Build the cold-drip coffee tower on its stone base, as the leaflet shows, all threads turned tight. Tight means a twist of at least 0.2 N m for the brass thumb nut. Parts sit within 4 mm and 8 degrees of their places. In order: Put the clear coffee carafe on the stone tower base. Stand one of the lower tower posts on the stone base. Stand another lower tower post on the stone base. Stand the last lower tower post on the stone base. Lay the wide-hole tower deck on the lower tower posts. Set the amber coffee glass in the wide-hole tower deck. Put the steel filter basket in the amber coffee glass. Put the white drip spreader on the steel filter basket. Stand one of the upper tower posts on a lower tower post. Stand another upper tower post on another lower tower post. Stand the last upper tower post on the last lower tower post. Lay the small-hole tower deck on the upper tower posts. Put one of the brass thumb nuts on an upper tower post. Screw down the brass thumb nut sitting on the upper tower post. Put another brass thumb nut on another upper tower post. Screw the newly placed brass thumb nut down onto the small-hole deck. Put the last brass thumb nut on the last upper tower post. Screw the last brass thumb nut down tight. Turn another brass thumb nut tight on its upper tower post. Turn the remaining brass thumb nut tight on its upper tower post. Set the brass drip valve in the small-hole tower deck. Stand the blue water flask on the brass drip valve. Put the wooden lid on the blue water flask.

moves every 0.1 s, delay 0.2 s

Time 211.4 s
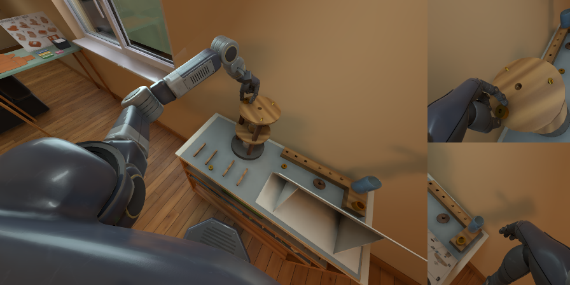C555 R669602261500600500539500592096t515488623i521606624m504606625r487607622l472604602e612598202 L537597379500600500409500458005t498468624i531440626m507455569r490458562l479459556e447570337 E523555

Lt513506500i487495500
Lt509499499i492501499
Lt504492499i497508499
Lt502487498i500513498
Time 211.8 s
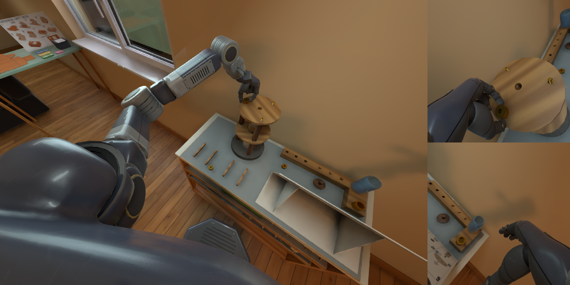C555 R669602261500600500539500592096t515488623i521606624m504606625r487607622l472604602e612598202 L537597379500600500409500458017t512476624i517432626m507455569r490458562l479459556e447570337 E523555

Lt499489498i502512497
Lt498490498
Lt498490498i503511497
Lt497489498i503511497
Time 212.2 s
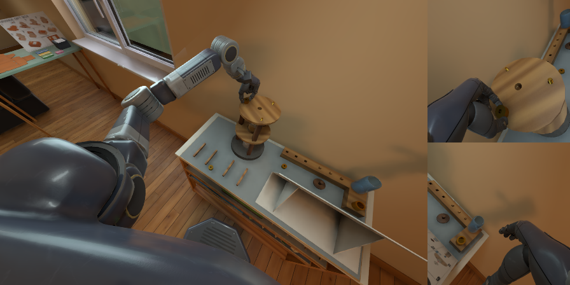C555 R669602261500600500539500592096t515488623i521606624m504606625r487607622l472604602e612598202 L537597379500600500409500458011t514472624i516436625m507455569r490458562l479459556e447570337 E523555

Lt496488498i504512497
Lt496487498i504513497
Lt497486498i504513497
Lt499486498i502513497
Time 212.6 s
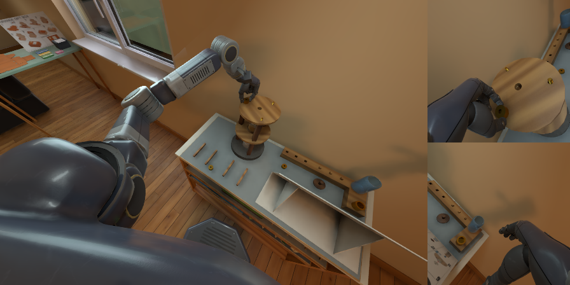C555 R669602261500600500539500592096t515488623i521606624m504606625r487607622l472604602e612598202 L537597379500600500409500458009t509471624i520437626m507455569r490458562l479459556e447570337 E523555

Lt501486498i501513496
Lt497497500i503503500
Lt496500500i504501500
Lt495502500i504499500
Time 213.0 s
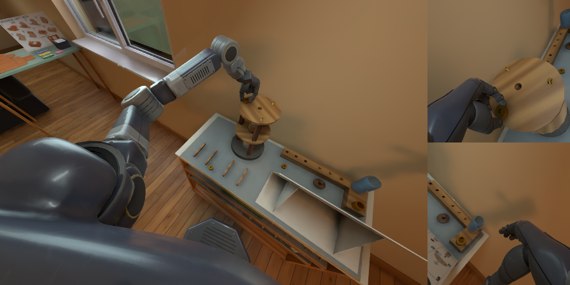C555 R669602261500600500539500592096t515488623i521606624m504606625r487607622l472604602e612598202 L537597379500600500409500458003t502466624i528441626m507455569r490458562l479459556e447570337 E523555

Lt499504499i501497499
Lt505507500i495493500
Lt512508500i488492500
Lt514507500i486494500
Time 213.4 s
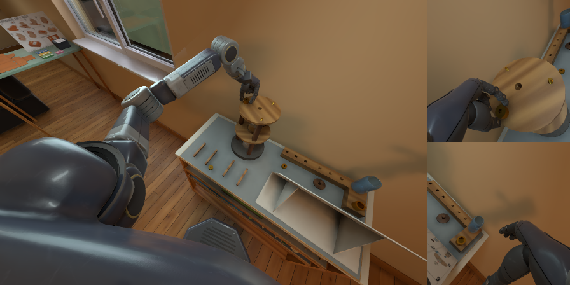C555 R669602261500600500539500592096t515488623i521606624m504606625r487607622l472604602e612598202 L537597379500600500409500458008t500470624i530438626m507455569r490458562l479459556e447570337 E523555

Lt511502499i490499499
Lt506495499i495506499
Lt503489498i500511498
Lt502487498i501512498
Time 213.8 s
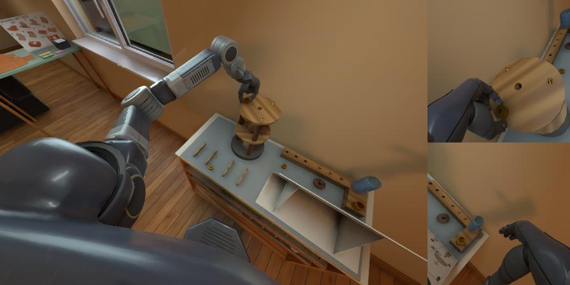C555 R669602261500600500539500592096t515488623i521606624m504606625r487607622l472604602e612598202 L537597379500600500409500458016t514475624i516433625m507455569r490458562l479459556e447570337 E523555

Lt499489498i502511497
Lt498490498i502511497
Lt497489498i503512497
Lt496488498i504512497
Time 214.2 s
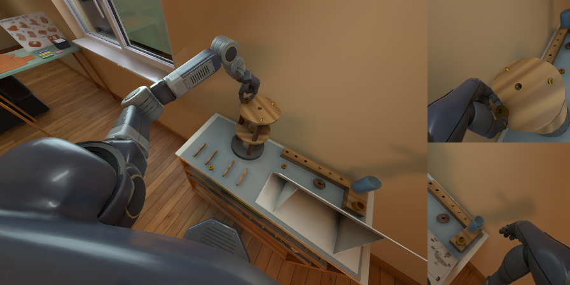C555 R669602261500600500539500592096t515488623i521606624m504606625r487607622l472604602e612598202 L537597379500600500409500458011t514471624i516436626m507455569r490458562l479459556e447570337 E523555

Lt496487498i505513497
Lt496486498i504513497
Lt498486498i503514497
Lt500486498
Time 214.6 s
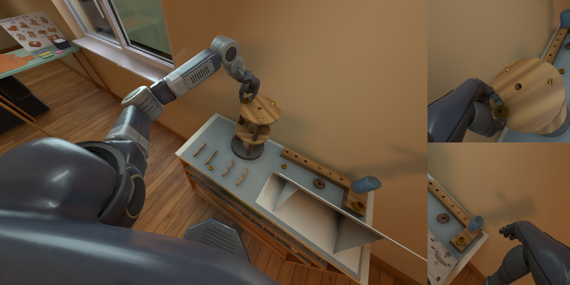C555 R669602261500600500539500592096t515488623i521606624m504606625r487607622l472604602e612598202 L537597379500600500409500458009t508470624i522437626m507455569r490458562l479459556e447570337 E523555

Li500513496
Lt496499500i503502499
Lt495501500i504499499
Lt497503500i503497500
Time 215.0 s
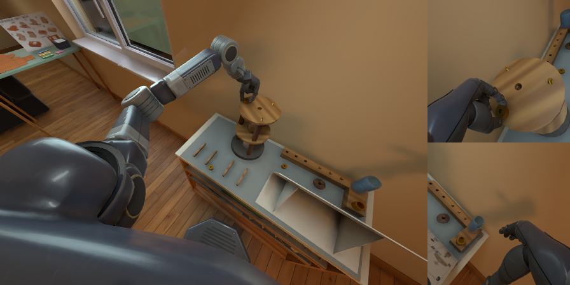C555 R669602261500600500539500592096t515488623i521606624m504606625r487607622l472604602e612598202 L537597379500600500409500458003t502466624i528441626m507455569r490458562l479459556e447570337 E523555

Lt503506500i498494500
Lt509508500i491493500
Lt514507500i486493500
Lt513504500i488497500
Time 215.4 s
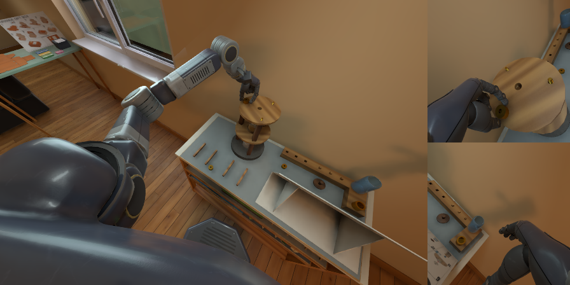C555 R669602261500600500539500592096t515488623i521606624m504606625r487607622l472604602e612598202 L537597379500600500409500458011t502471624i527436626m507455569r490458562l479459556e447570337 E523555

Lt508498499i493503499
Lt504491498i498509498
Lt501487498i500513498
Lt499489498i502512498
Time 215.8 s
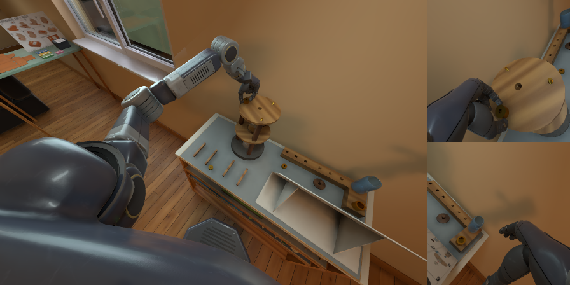C555 R669602261500600500539500592096t515488623i521606624m504606625r487607622l472604602e612598202 L537597379500600500409500458014t514474624i516434625m507455569r490458562l479459556e447570337 E523555

Lt498489498
Lt497489497i503511497
Lt497488497i504512496
Lt496487497i504512496
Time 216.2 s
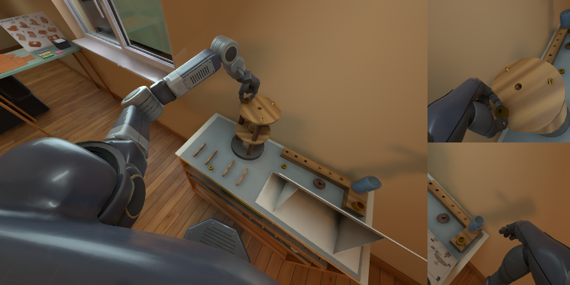C555 R669602261500600500539500592096t515488623i521606624m504606625r487607622l472604602e612598202 L537597379500600500409500458011t513472624i516436626m507455569r490458562l479459556e447570337 E523555

Lt496486498i504513497
Lt497486498i503513497
Lt499485498i503514497
hold
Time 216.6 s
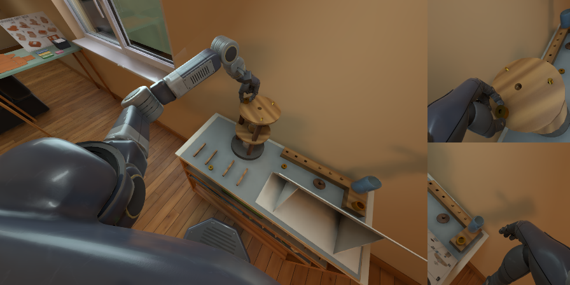C555 R669602261500600500539500592096t515488623i521606624m504606625r487607622l472604602e612598202 L537597379500600500409500458009t507470624i522438626m507455569r490458562l479459556e447570337 E523555

L499501500t496497500i503503500
Lt495500500i503500500
Lt496501500i504499500
Lt500504499i500496499
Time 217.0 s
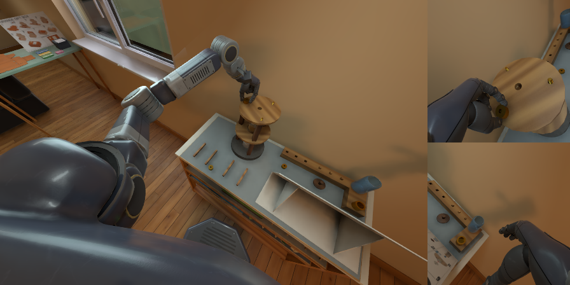C555 R669602261500600500539500592096t515488623i521606624m504606625r487607622l472604602e612598202 L537597379500600500409500458004t500467624i529441626m507455569r490458562l479459556e447570337 E523555

Lt507507500i494493500
Lt513508500i488492500
Lt514507500i486494500
Lt510501499i491500499
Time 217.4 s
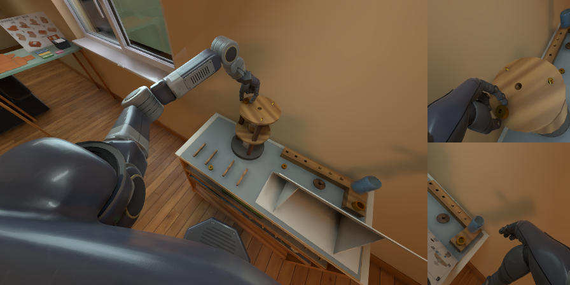C555 R669602261500600500539500592096t515488623i521606624m504606625r487607622l472604602e612598202 L537597379500600500409500458011t502471624i527436626m507455569r490458562l479459556e447571337 E523555

Lt505494499i496507499
Lt502488498i500512498
Lt499488498i501512497
Li502511497
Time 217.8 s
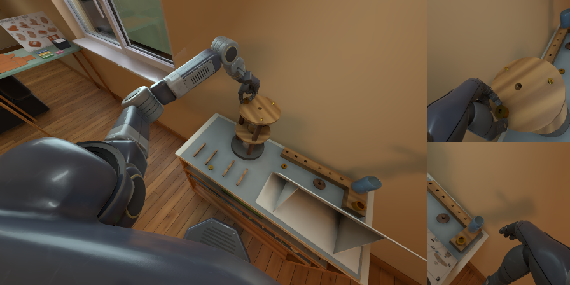C555 R669602261500600500539500592096t515488623i521606624m504606625r487607622l472604602e612598202 L537597379500600500409500458012t514473624i515436626m507455569r490458562l479459556e447571337 E523555

Lt498489498i503511497
Lt498488498i504511497
Lt497488498i505512497
Lt496487498i504513497
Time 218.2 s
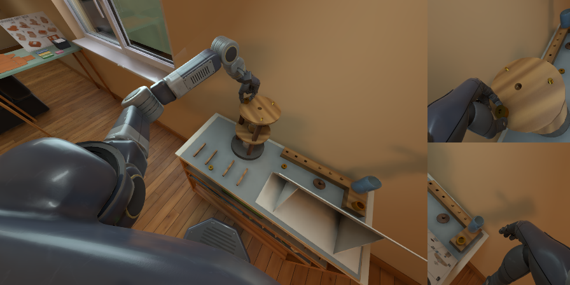C555 R669602261500600500539500592096t515488623i521606624m504606625r487607622l472604602e612598202 L537597379500600500409500458011t513472624i517436626m507455569r490458562l479459556e447571337 E523555

Lt497486498i504514497
Lt498485498
Li501514496
Lt497496499i503504499
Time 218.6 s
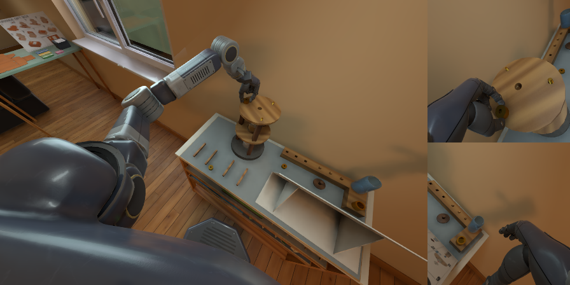C555 R669602261500600500539500592096t515488623i521606624m504606625r487607622l472604602e612598202 L537597379500600500409500458007t505469625i525439626m507455569r490458562l479459556e447570337 E523555

Lt496499499i503501499
Lt495501500i504499500
Lt498502500i502497500
Lt504506500i497494500
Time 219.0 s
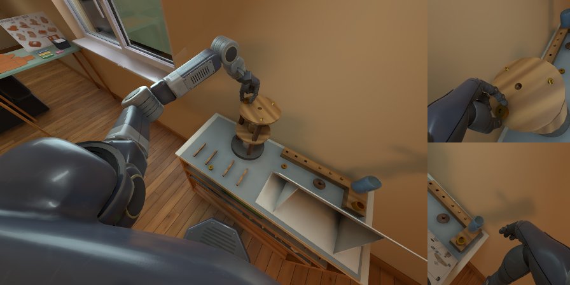C555 R669602261500600500539500592096t515488623i521606624m504606625r487607622l472604602e612598202 L537597379500600500409500458004t499467624i530441625m507455569r490458562l479459556e447571337 E523555

Lt511508500i489492500
Lt515507500i486493500
Lt512503500i489498500
Lt507496499i494505499
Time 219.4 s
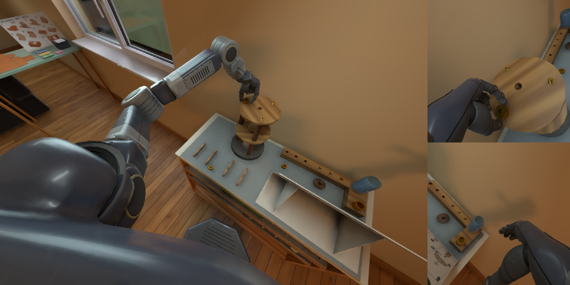C555 R669602261500600500539500592096t515488623i521606624m504606625r487607622l472604602e612598202 L537597379500600500409500458016t508474624i521433626m507455569r490458562l479459556e447571337 E523555

Lt503490498i499511498
Lt501487498i500513498
Lt499489498i502511498
Lt498489498i502511497
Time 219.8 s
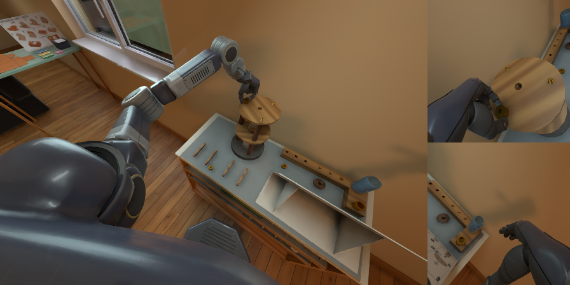C555 R669602261500600500539500592096t515488623i521606624m504606625r487607622l472604602e612598202 L537597379500600500409500458012t515473624i516436625m507455569r490458562l479459556e447571337 E523555

Lt497489498i503511497
Lt497488497i504512496
Lt496487498i505512497
Lt496486498i505513497
